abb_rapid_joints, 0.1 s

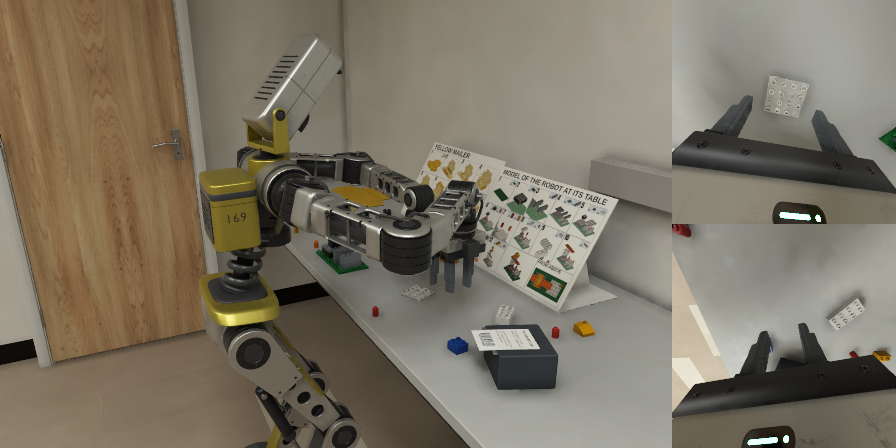R joints 75 75 -73 117 88 -94 -58, 371 -331 112, 0 0 -100, 99 15 0, 40. L joints 84 -11 -94 74 85 -86 -71, 378 -140 58, 0 0 -100, -39 92 0, 84. Torso joints 368. Base. Camera -290 -1291 644, 34 89 -32, 93 -37 -4
T_ROB_R: MoveAbsJ [74.6,75.4,-72.8,117.3,87.8,-93.9,-57.5], vmax, fine, tool0;
T_ROB_R: g_MoveTo 40.3;
T_ROB_L: MoveAbsJ [83.6,-11.1,-93.5,74.2,84.6,-85.9,-71.4], vmax, fine, tool0;
T_ROB_L: g_MoveTo 83.9;
Set_torso [367.9];
Set_base [0.0,0.0,0.0];

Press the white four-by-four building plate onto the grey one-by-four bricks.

T_ROB_R: MoveAbsJ [74.6,75.3,-72.8,117.4,87.6,-93.9,-57.3], vmax, fine, tool0;
T_ROB_L: MoveAbsJ [83.5,-10.9,-93.6,74.6,84.4,-85.8,-71.3], vmax, fine, tool0;
Set_base [0.2,0.0,0.0];
